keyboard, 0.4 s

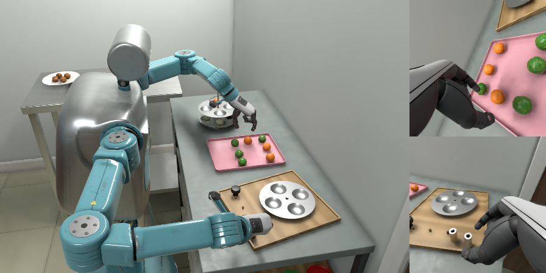R 111 713 665, -10 79 61, 99 0 16, 26, tips 15 18 124, 15 75 126, 6 43 75. L 148 717 1192, 5 99 16, -95 0 33, 31, tips 15 -15 124, 15 -79 126, 6 -44 74. Base. Camera 793, -1 54 84, 100 2 0

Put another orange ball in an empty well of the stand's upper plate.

L> d1 f6 s13 e1
